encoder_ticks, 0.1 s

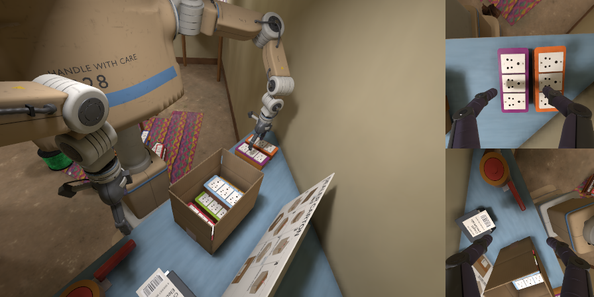R joints 100 12 -110 127 -70 -2 47, 261 -136 263, 0 -1 -100, -91 42 0, 95, tips 0 -56 146, 0 55 146. L joints 76 65 -121 93 -51 -5 30, 257 477 100, -10 0 -99, -6 100 0, 79, tips 0 48 146, 0 -47 147. Torso joints 723. Base. Camera 588 -173 741, -45 55 -70, 73 68 7
3191,2189,794,3493,1254,2023,2584,95,0,-56,146,0,55,146,2910,2792,666,3101,1469,1990,2390,79,0,48,146,0,-47,147,723,0,0,2048

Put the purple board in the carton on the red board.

3191,2190,794,3493,1254,2023,2584,95,0,-56,146,0,56,146,2859,2743,668,3060,1510,1991,2392,80,0,48,146,0,-48,147,723,0,0,2048
